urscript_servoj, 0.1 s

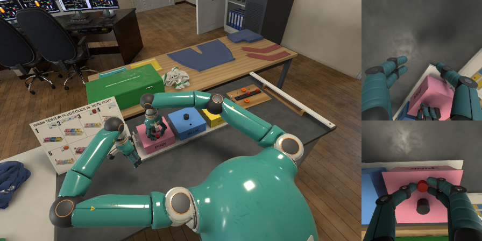R joints 141 11 -83 48 110 -94 -23, 515 166 111, -1 0 -100, 0 100 0, 21, tips 0 -20 145, 12 18 146, -12 18 146. L joints 134 102 -85 118 -68 96 71, 425 330 125, 0 0 -100, 91 42 0, 59, tips 0 38 146, 12 -37 147, -12 -38 147. Torso joints 338. Base. Camera -130 270 850, 66 -25 -71, -44 -90 -9
servoj([2.4618, 0.1904, -1.4443, 0.8343, 1.9162, -1.6416, -0.3928]) # right
rq_move(212) # right
set_thumb([0.000, -0.020, 0.145]) # right
set_index([0.012, 0.018, 0.146]) # right
set_middle([-0.012, 0.018, 0.146]) # right
servoj([2.3314, 1.7755, -1.4812, 2.0628, -1.1928, 1.6710, 1.2320]) # left
rq_move(136) # left
set_thumb([0.000, 0.038, 0.146]) # left
set_index([0.012, -0.037, 0.147]) # left
set_middle([-0.012, -0.038, 0.147]) # left
set_torso([0.338])
set_base([0.000, 0.000, 0.0000])

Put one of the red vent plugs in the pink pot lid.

rq_move(228) # right
set_thumb([0.000, -0.016, 0.145]) # right
set_index([0.012, 0.014, 0.146]) # right
set_middle([-0.012, 0.014, 0.146]) # right
rq_move(135) # left
set_thumb([0.000, 0.039, 0.146]) # left
